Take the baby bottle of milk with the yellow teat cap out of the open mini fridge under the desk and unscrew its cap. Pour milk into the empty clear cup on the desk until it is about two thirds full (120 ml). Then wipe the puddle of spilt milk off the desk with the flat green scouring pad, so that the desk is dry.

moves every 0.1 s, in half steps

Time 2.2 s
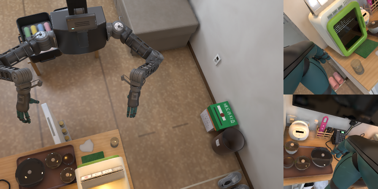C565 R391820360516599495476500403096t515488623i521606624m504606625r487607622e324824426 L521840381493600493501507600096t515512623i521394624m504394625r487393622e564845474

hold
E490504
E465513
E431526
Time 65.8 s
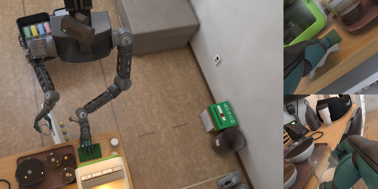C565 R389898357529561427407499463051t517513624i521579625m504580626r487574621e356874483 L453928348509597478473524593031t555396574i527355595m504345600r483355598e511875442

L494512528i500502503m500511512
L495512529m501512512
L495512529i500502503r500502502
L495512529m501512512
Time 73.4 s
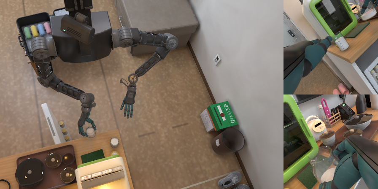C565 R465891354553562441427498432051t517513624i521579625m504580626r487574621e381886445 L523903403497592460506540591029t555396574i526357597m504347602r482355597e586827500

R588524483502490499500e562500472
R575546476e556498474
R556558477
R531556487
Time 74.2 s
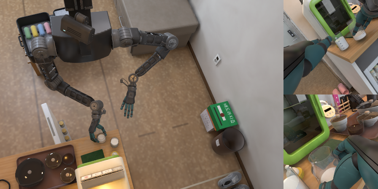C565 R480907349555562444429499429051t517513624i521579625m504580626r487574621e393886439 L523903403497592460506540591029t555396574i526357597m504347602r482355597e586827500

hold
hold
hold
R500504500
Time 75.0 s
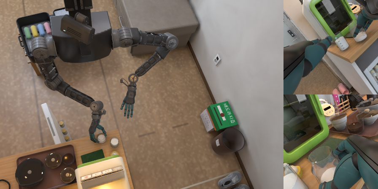C565 R480909349555562444429499429051t517513624i521579625m504580626r487574621e393886439 L522903403497592460506540591029t555396574i526357597m504347602r482355597e586827500

R500500500
hold
hold
hold
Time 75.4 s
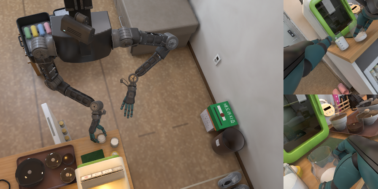C565 R480909349555562444429499429051t517513624i521579625m504580626r487574621e393886439 L522903403497592460506540591029t555396574i526357597m504347602r482355597e586827500

hold
hold
Rt502543487i499474494
Rt500521497i500487499m500492499r500498500
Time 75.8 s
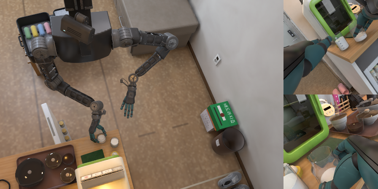C565 R480909349555562444429499429052t517513624i521579625m504580626r487574621e393886439 L522903403497592460506540591029t555396574i526357597m504347602r482355597e586827500

Rt500499500i501500500m500501500r500501500
Rt500498500i500502500m500502500r500503500
Rt500497500i500505500m500504500r500505500
Rt500489499i500512500m500511500r500513500
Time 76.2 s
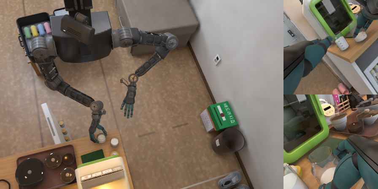C565 R480909349555562444429499429059t517509625i521583626m504583626r487579621e393886439 L522903403497592460506540591029t555396574i526357597m504347602r482355597e586827500

Rt499484499i500516500m500515500r500517500
Rt499490499i500509499m500509499
Rt499498500r500507500
Ri500499500
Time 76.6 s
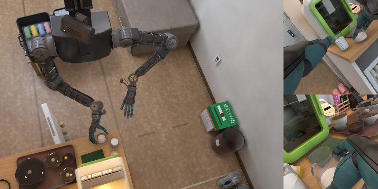C565 R480909349555562444429499429082t516498624i521595625m504594625r487594621e393886439 L522903403497592460506540591029t555396574i526357597m504347602r482355597e586827500

hold
R496498502
R491492509t500501500
R479486521
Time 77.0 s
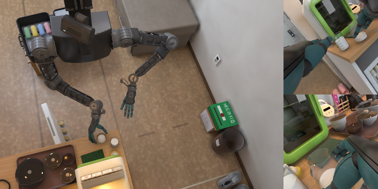C565 R479908350555562444429499429081t515499624i521595626m504594625r487595622e392886440 L523903403497592460506540591029t555396574i526357597m504347602r482355597e586827500

R466478535t500500501m500501500r500501500
R453470545t500499500i500501500
R448468553
R443468560t500498500i500502500m500502501r500502500
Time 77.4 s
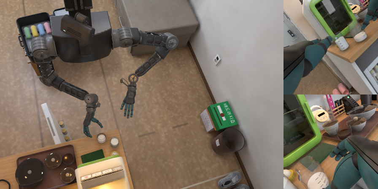C565 R469902360555562444429499429082t515498624i521595626m504595625r487595622e383887447 L522903403496592460506540591029t555396574i526357597m504347602r482355597e586827500

R439466566t500499500i500501500m500501500r500501500
R437466567t500497500i500503500m500503500r500503500e432488543
R440470563t500499500i500501500m500502500e432486538
R452476551t500498500i500502500m500503500r500503500e446486531
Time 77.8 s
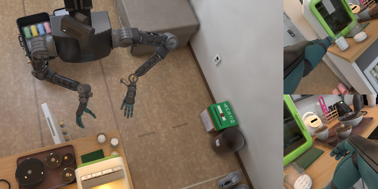C565 R456895374555562444429499429088t515496624i521598626m504598625r487599622e369885457 L522903403496592460506540591029t555396574i526357597m504347602r482355597e586826500

R469484536
R485490519t500499500
hold
hold
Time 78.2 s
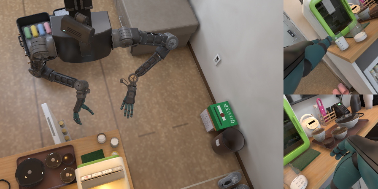C565 R453893378555562444429499429090t515494624i521599625m504599625r487600622e364883460 L522903403497592460506540591029t555396574i526357597m504347602r482355597e586827500

hold
hold
hold
hold
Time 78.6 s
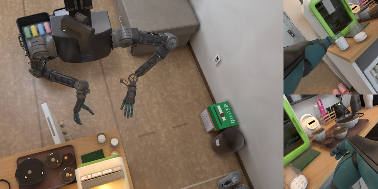C565 R453893378555562444429499429090t515494624i521599625m504599625r487600622e364883460 L522903403497592460506540591029t555396574i526357597m504347602r482355597e586827500

hold
hold
hold
hold
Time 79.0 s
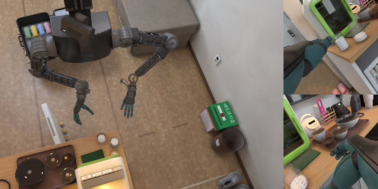C565 R453893378555562444429499429090t515494624i521599625m504599625r487600622e364883460 L522903403497592460506540591029t555396574i526357597m504347602r482355597e586827500

hold
hold
hold
hold
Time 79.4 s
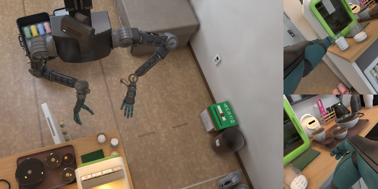C565 R453893378555562444429499429090t515494624i521599625m504599625r487600622e364883460 L522903403497592460506540591029t555396574i526357597m504347602r482355597e586827500

done
